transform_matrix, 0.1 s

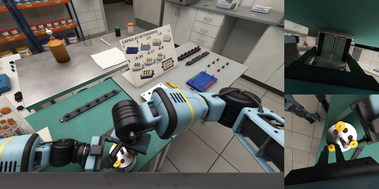R 276 34 101, 0 0 -100, 34 94 0, 21. L 272 75 61, 3 -97 -26, 100 3 1, 94. Base. Head 0 47. Camera 121 0 561, 68 0 -73, 0 -100 0
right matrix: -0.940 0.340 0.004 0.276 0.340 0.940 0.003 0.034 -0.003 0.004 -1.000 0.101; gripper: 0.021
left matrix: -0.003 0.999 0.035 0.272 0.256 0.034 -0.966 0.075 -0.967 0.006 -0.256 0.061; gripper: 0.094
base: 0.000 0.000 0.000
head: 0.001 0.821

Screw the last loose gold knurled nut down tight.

right matrix: -0.677 0.736 -0.003 0.276 0.736 0.677 0.002 0.035 0.004 -0.001 -1.000 0.102; gripper: 0.000
left matrix: -0.004 0.999 0.036 0.272 0.256 0.036 -0.966 0.075 -0.967 0.006 -0.256 0.061; gripper: 0.084
